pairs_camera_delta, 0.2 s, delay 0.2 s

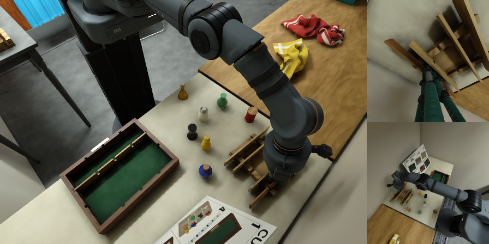R 284 171 641, 22 61 76, -60 -54 60, 11. Base. Camera 672, -3 -54 -84

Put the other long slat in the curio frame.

position x=-6 y=-14 z=-17 rotation rx=-0.1 ry=+0.1 rz=-0.1 grip=-10 | base forward=+0 left=+0 turn_left=+0.0
